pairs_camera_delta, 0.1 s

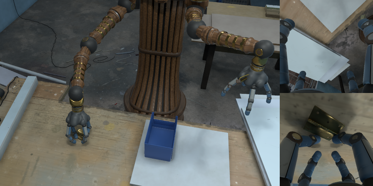R -348 263 1599, -2 93 38, 71 28 -65, 48, tips 0 -34 179, 34 0 179, 0 34 179, -33 0 179. L 533 20 1396, -2 75 67, -98 -15 14, 195, tips 0 110 179, 110 0 179, 0 -110 179, -110 0 179. Camera 1298, 2 -74 -67

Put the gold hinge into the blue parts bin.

R: position x=+0 y=-11 z=+18 rotation rx=+5.1 ry=+0.2 rz=-0.1 grip=+5 thumb thumb_x=+0 thumb_y=-4 thumb_z=+2 index index_x=+0 index_y=+0 index_z=+0 middle middle_x=+0 middle_y=+0 middle_z=+0 ring ring_x=+0 ring_y=+0 ring_z=+0 | L: position x=+0 y=+0 z=+0 rotation rx=+0.0 ry=-0.1 rz=+0.1
